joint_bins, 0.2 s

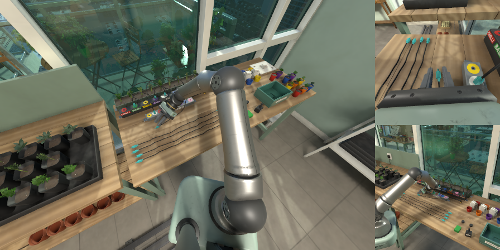R joints -16 54 24 89 38 63 50, 395 427 46, -62 54 -58, 66 75 0, 23. Torso joints 468. Base. Head 11 56. Camera 2 164 667, 55 11 -83, 20 -98 0

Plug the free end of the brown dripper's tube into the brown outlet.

127 133 127 125 127 127 126 54 128 128 128 128 128 128
